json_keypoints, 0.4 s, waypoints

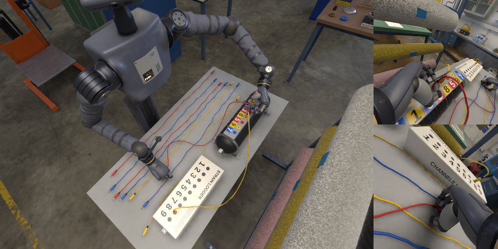R 326 -248 -4, 2 -3 -100, 100 0 2, 3, tips 18 34 105, 19 59 106, 7 44 67, -10 41 60, -21 41 54. L 515 235 181, -31 -76 -57, -93 38 -1, 1, tips 18 -35 107, 19 -57 108, 7 -45 62, -11 -43 56, -22 -42 51. Base. Camera 661 -359 978, -38 37 -85, 78 63 -8
{"right": {"points": [323.1, -243.9, 115.5, 314.1, -247.8, -4.7, 337.0, -247.8, -4.2], "thumb": [17.7, 33.7, 105.1], "index": [18.6, 59.5, 105.9], "middle": [6.5, 43.7, 66.8], "ring": [-10.1, 40.7, 60.0], "little": [-21.0, 40.7, 54.3]}, "left": {"points": [552.0, 327.2, 249.3, 505.0, 239.5, 181.3, 524.6, 231.5, 181.4], "thumb": [18.3, -34.7, 107.1], "index": [19.0, -56.7, 108.3], "middle": [6.5, -45.0, 62.2], "ring": [-10.6, -43.5, 55.7], "little": [-22.3, -42.2, 50.8]}, "base": [0.0, 0.0, 0.000]}

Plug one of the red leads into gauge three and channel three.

{"right": {"points": [312.6, -217.4, 131.6, 303.6, -228.6, 11.9, 326.8, -228.5, 12.4], "thumb": [17.8, 34.2, 104.8], "index": [18.6, 59.9, 107.4], "middle": [6.5, 43.7, 68.1], "ring": [-10.0, 41.3, 60.8], "little": [-21.5, 39.8, 54.8]}, "left": {"points": [551.6, 328.2, 247.3, 504.9, 240.6, 179.2, 523.7, 232.9, 179.2], "thumb": [19.8, -56.5, 92.2], "index": [23.0, -36.8, 93.4], "middle": [6.5, -45.0, 62.1], "ring": [-10.8, -43.7, 55.3], "little": [-21.9, -42.3, 50.9]}}
